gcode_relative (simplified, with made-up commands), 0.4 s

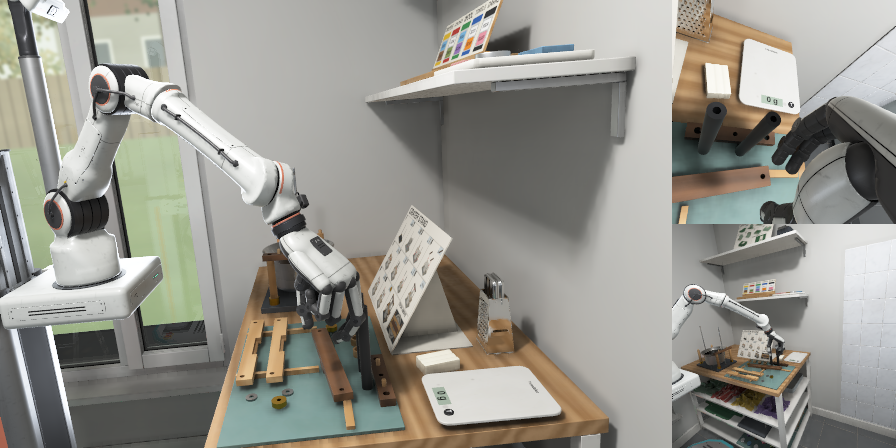R 644 -344 159, -17 11 -98, 86 -47 -20, 47, tips 21 33 177, 34 101 178, 9 101 178, -14 57 94, -30 56 85. Base. Camera 656 -1246 554, 3 98 -21, 100 -5 -8

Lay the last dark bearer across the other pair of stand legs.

G91 G1 X43.7 Y-25.4 Z-28.2 A-1.7 B-3.5 C11.9 S46.7
